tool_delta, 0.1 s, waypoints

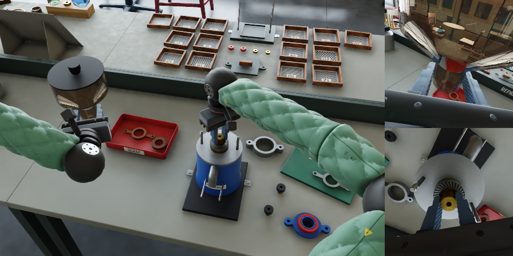R 53 805 730, 0 100 0, -87 0 -50, 25. L -300 645 692, -19 16 97, 98 0 20, 47. Base. Camera 1016, -3 72 69, 100 4 0

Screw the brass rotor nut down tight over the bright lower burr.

R499500500500500601475 L500499500500500500490 B500500500
